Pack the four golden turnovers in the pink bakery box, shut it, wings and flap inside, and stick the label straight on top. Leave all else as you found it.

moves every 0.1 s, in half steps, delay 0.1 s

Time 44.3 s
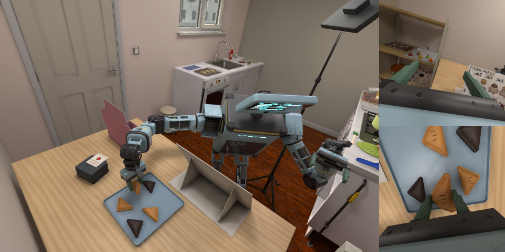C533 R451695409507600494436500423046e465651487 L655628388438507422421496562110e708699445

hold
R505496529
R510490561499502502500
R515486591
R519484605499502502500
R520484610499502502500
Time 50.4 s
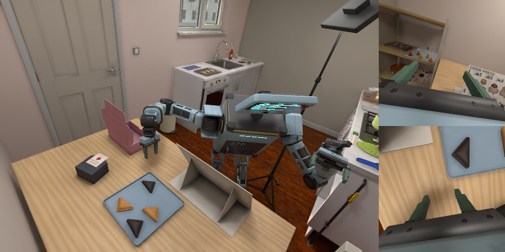C533 R462689457510597480436491424061e471649542 L655628389438507422421496562110e708699445

R514514389498498493524e468498398
R517510388498498493500e475496396
R518512390499498494500e482502394
R517508388499498494500
R517508388498498493500
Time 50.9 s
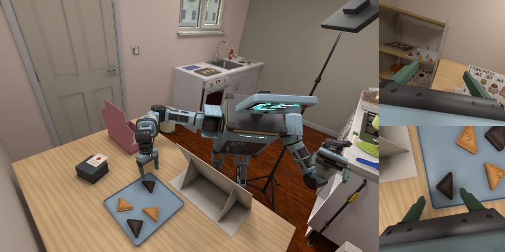C533 R466692426517596480437495423085e463649513 L655628389438507422421496562110e708699445

R520506388498498493500
R520508391499496494500
R521518399499496494500
R521530412497498495500e520504419
R520538439497498495500
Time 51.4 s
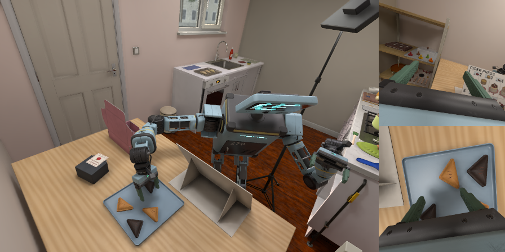C533 R471695397524595480439499421085e465651484 L655628388438507422421496562110e708699445

R517536462498498496500
R508526483
R502510494
hold
hold
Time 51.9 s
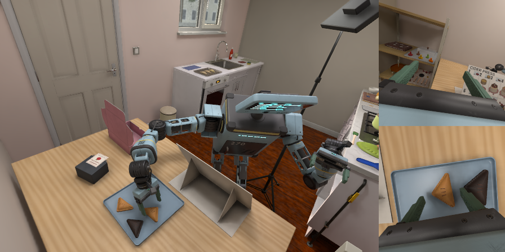C533 R475702387527594480440500420085e468652474 L655628388438507422421496562110e708699445

R507508498500500500483
R512518494
R509524495500498500500
R504528498
R500526500
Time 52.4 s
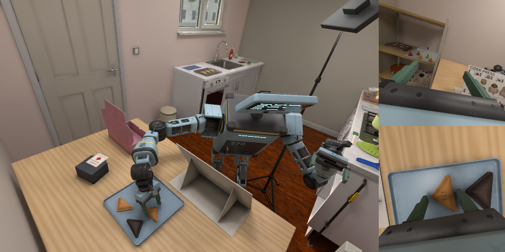C533 R476706386527594480440500420068e469653474 L655628388438507422421496562110e708699445

R499520502
R500510500
hold
R500500500
hold
R500500500500500500478
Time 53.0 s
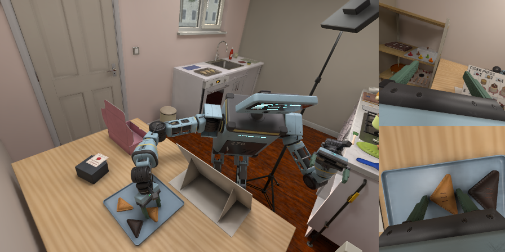C533 R476710386527594480440500420068e469654474 L655628388438507422421496562110e708699445

hold
R500502500
hold
R500500500
R500492500
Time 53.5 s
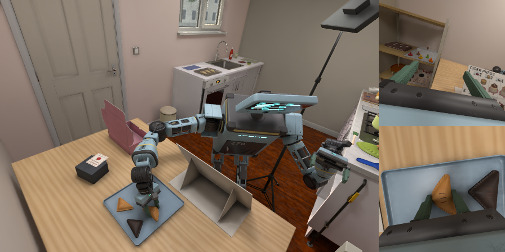C533 R476710386527594480440500420046e469654474 L655628389438507422421496562110e708699445

R500480500
R500462500
R500448500
R500440500
R500442500
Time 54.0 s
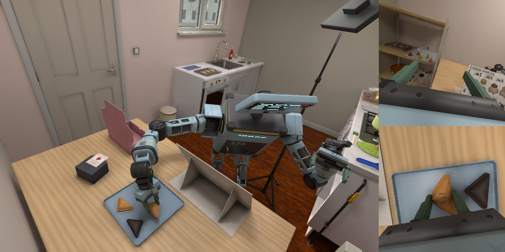C533 R476701386527594480440500420046e469653474 L655628388438507422421496562110e708699445

R500464500
R500488500
hold
hold
R499498530
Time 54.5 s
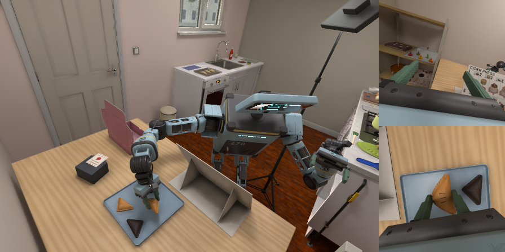C533 R476695386527594480440500420046e469651473 L655628388438507422421496562110e708699445

R497494562500502500500
R492490591
R494488605500502500500
R495488613
R495488613501502498500
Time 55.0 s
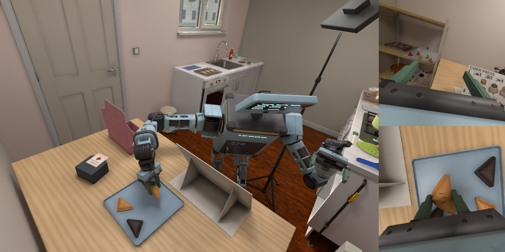C533 R475693407526594479439499421046e464650491 L655628389438507422421496562110e708699445

R494488615501504498500e498496613
R494488615e508502613
R494488615500502500500e516506609
R494488615503502500500
R495488613503502500500
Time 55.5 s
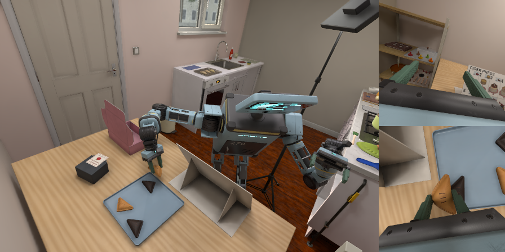C533 R474689437526594478437499422046e465649522 L655628388438507422421496562110e708699446

R493488612503502500500
R485488610e544506596
R475490605500502500500e549512590
R465492600500504500500e547514576
R453494595e544504563
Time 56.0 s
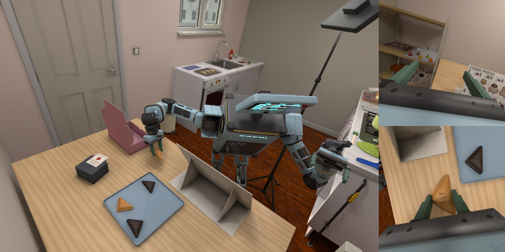C533 R470687467525594478435499424046e475651549 L655628389438507422421496562110e708699445

R439496590503502500500e535502546
R430496585503502500500e525502530
R421496580502502501500e516500518
R420498579502502501500e513496516
R421500580503502502500
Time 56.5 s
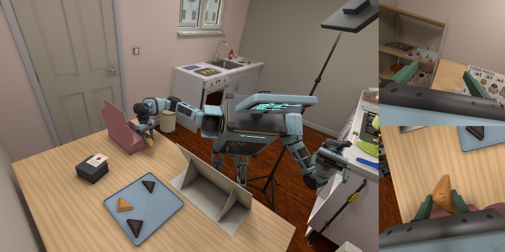C533 R452686491524594478433500425046e484652561 L655628388438507422421496562110e708699445

R423500585503502502500e510468510
R426504587503502502500e506468505
R432506584502500504500e497482498
R445526563502500504500e494502495
R461548543503500502500e494514495
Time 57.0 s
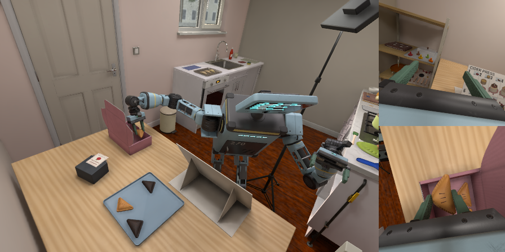C533 R432687513522595479433499426046e486647563 L655628389438507422421496562110e708699446

R480564522e495524496
R491570508
R498566503
R499554502
R500542500
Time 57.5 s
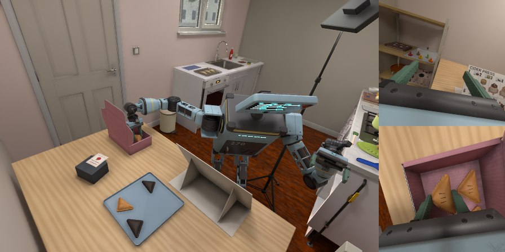C533 R428704518522595480433500426046e485652562 L655628389438507422421496562110e708699445

R500532500500500500515
R500518500
hold
hold
hold
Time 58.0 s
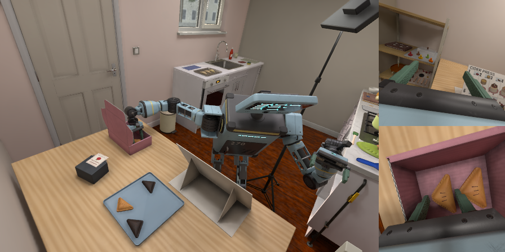C533 R428709517522595480433500426061e485655562 L655628388438507422421496562110e708699445

hold
R500478500e502498501
R501450498e503488502
R502422497502500501500
R507408491
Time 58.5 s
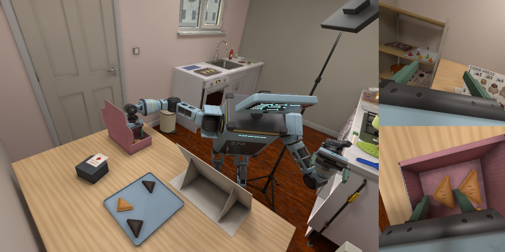C533 R428702517522596480433500426061e486654562 L655628388438507422421496562110e708699445

R522418472502498501500
R541442451502498504500
R557470431502498504500e505496507
R570490415502498501500e498506499
R576500410502496501500
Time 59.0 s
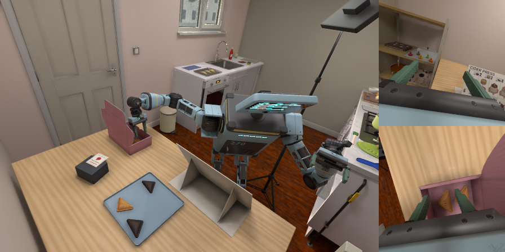C533 R439686505519597482434499425061e486646563 L655628389438507422421496562110e708699445

R579502412503496502500
R581500416502496504500
R578502417502496504500e479496475
R569504412502496504500e467500461
R553508407502496504500e457498445
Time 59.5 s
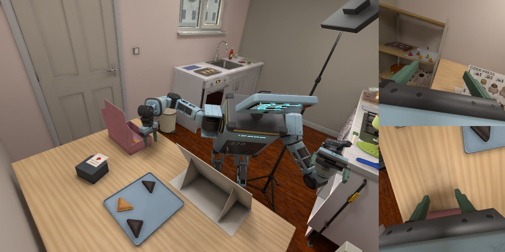C533 R460686482516598486436499423061e483645560 L655628389438507422421496562110e708699445

R535512400503498502500e449496426
R519514395503498502500e445496408
R501518392502496504500e448500401
R488518389502496504500e453506392
R478518389502496504500e461510388
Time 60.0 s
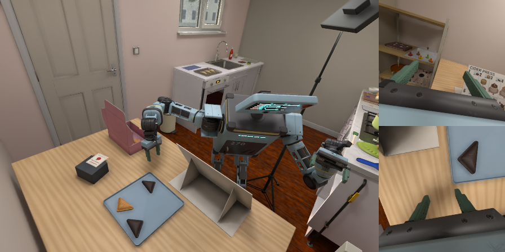C533 R465690454513599490439500421061e470644538 L655628388438507422421496562110e708699445

R470516390503496505524e471510385
R460514392502496507500e479516384
R453512394502496507500
R445510398503496505500
R441510400503496505500
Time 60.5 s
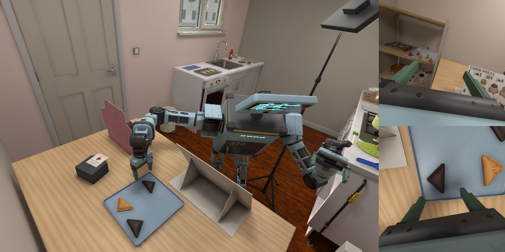C533 R457693427509599493441500419085e463648507 L655628388438507422421496562110e708699445

R442508406502496507500
R444506413502496507500
R451508423e531502397
R460516431501498506500
R467522436502498507500
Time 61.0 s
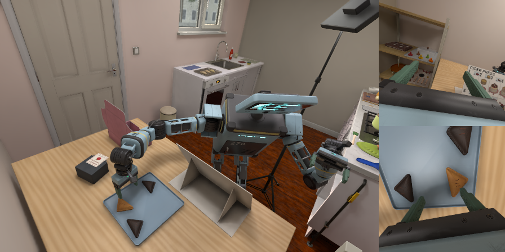C533 R442696401506600496444501417085e468652475 L655628388438507422421496562110e708699445

R480534448503496505500
R491540463502496504500
R495526481
R497508495500500503500
hold
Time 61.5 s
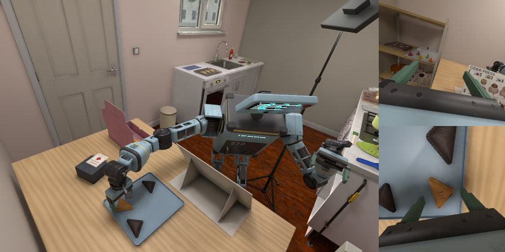C533 R439704390503600499446501416085e478653456 L655628388438507422421496562110e708699445

hold
R496510502499498502483
R494520501497496500500
R494526501
R498526499
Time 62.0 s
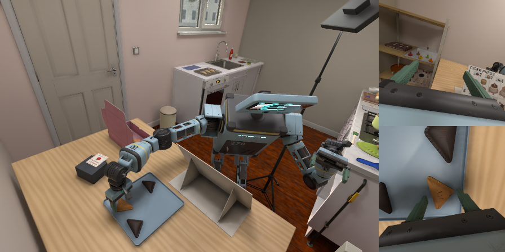C533 R438706391502600498447499415068e478654457 L655628389438507422421496562110e708699445

R501522498
R500516500
R500508500
R500504500
hold
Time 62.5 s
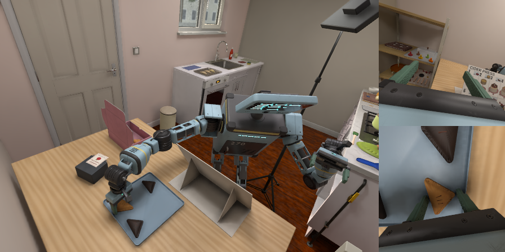C533 R438711390503600497447499415068e478656457 L655628388438507422421496562110e708699445

R499500502500500500479
hold
R498500499
hold
hold
hold
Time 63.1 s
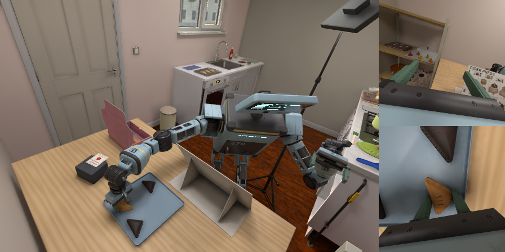C533 R438711390503600497447499415048e479656456 L655628388438507422421496562110e708699445

hold
hold
hold
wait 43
R500498500
R500490500
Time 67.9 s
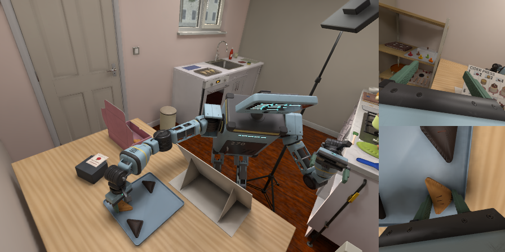C533 R438711390503600497447499415047e479656456 L655628388438507422421496562110e708699445

R500478500
R500462500
R500448500
R500440500
R502444501
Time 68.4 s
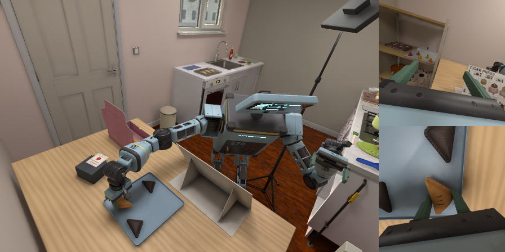C533 R438705390503600497447499415047e478653456 L655628388438507422421496562110e708699445

R502464501
hold
hold
hold
hold
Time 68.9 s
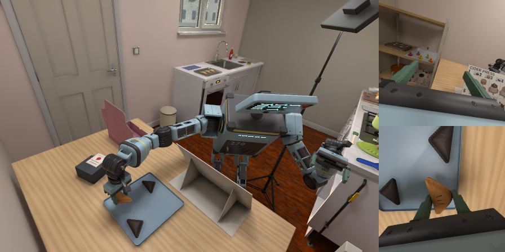C533 R438695390503600497447499415047e478649456 L655628388438507422421496562110e708699445

R505498519
R512496543500502500500
R514494562501504498500
R522492576501504498500
R527490588501504498500
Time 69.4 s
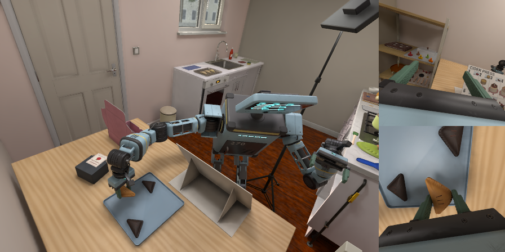C533 R441694400502600498446500416047e471651468 L654628389438507422421496562110e708699445

R529488599501504498500
R530488608500504497500
R530488610500506497500
R531488609501506498500
R531486609501506498500e504482615
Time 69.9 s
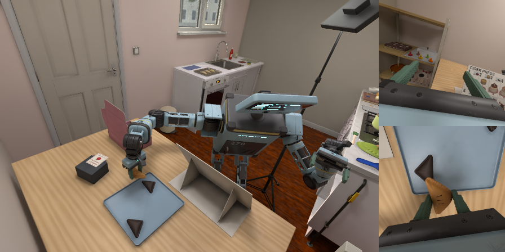C533 R448691428502600498442499418047e463649500 L655628389438507422421496562110e708699445

R533486610e512488614
R532488612501504498500e520490610
R530488610501506498500e529488609
R530488608501506498500e535494607
R527486608501506498500e542496599
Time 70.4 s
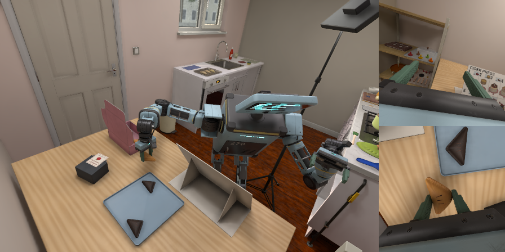C533 R457688457502600498438499421047e467645530 L655628388438507422421496562110e708699445

R514488605501506498500e549498600
R499490601e550500585
R477492594501504498500e547500570
R453494588501506498500e541502555
R433496585501506498500e533502542
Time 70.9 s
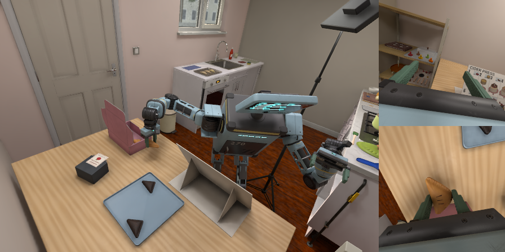C533 R458686482502600498435500424047e479644555 L655628389438507422421496562110e708699445

R423496582500504500500e525504530
R421496580
R423498582502502501500
R423500582
R423500582e500500500
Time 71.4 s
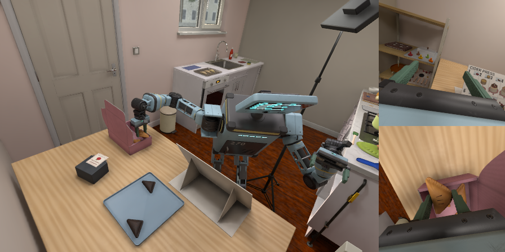C533 R436685506503600498432500426047e486644562 L655628388438507422421496562110e708699446

R422498583e495498493
R421500580e490494487
R422502579e482496481
R429508574e476498476
R447530555e482508481
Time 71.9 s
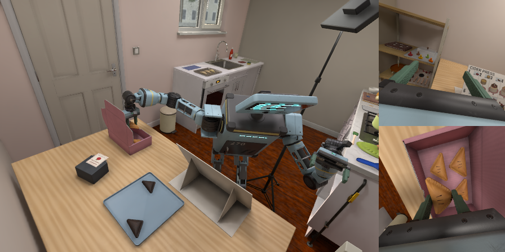C533 R416685529503600498432500426047e484644560 L655628389438507422421496562110e708699445

R464552536e487520487
R479566517
R491570508
R497564500
R500552500
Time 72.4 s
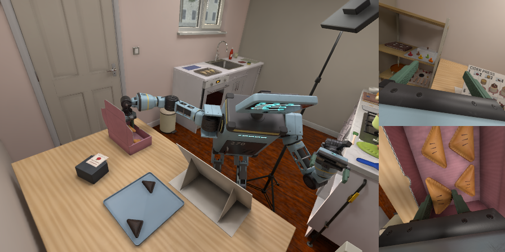C533 R409701536503600498432500426047e481649557 L655628388438507422421496562110e708699445

R500542500
R500532500500500500515e498518499
R500518500e497514498
hold
hold
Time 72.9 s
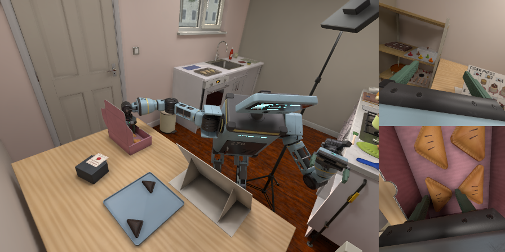C533 R409709536503600498432500426062e481653557 L655628388438507422421496562110e708699445

hold
hold
R500478500
R501454498
R504428498
R508412493498500499500e498464499
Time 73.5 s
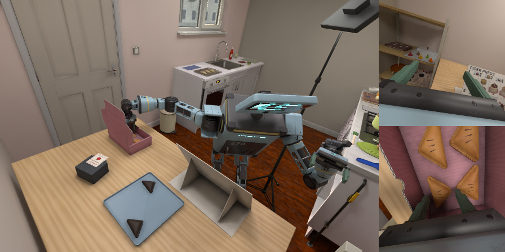C533 R409703536503600498433500426062e481651557 L655628388438507422421496562110e708699445

R520418478e505472504
R537438460498500499500
R554466441500500497500
R568488426498500496500
R577500418e516508518
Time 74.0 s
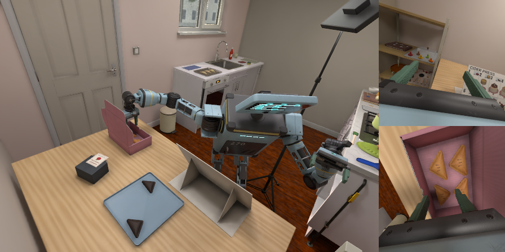C533 R418686525504600497433501426062e484644560 L655628389438507422421496562110e708699445

R578502417497502498500e510514513
R578500417e503512505
R578500417497500498500e497508498
R578502417495500496500
R577500415495500493500
